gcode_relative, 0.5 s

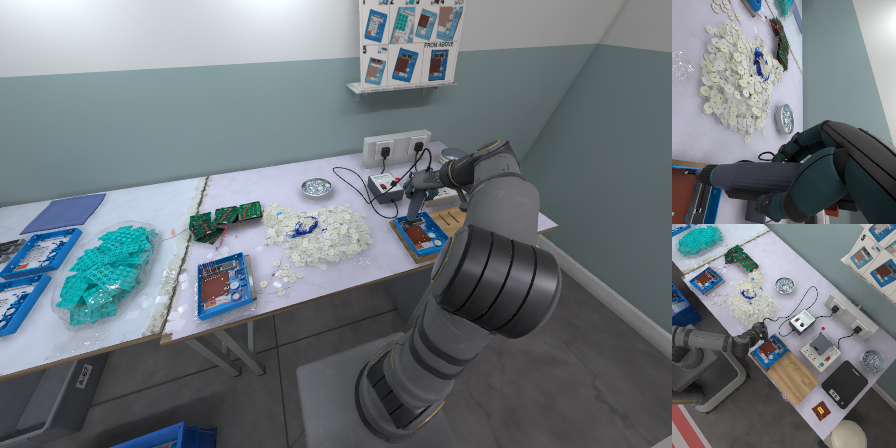R 428 -234 183, 36 -27 -89, 64 77 3, 32, tips 12 14 105, 20 58 105, 5 58 105. Base. Head -17 45. Camera 17 134 574, 68 -21 -71, -29 -96 0

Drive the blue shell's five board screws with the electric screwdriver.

G91 G1 X0.0 Y0.0 Z0.0 A0.0 B0.0 C0.0 S16.6
M100 (thumb) 1.3 0.9 -0.1
M100 (index) 1.0 0.5 -0.1
M100 (middle) 0.0 -1.2 -1.2
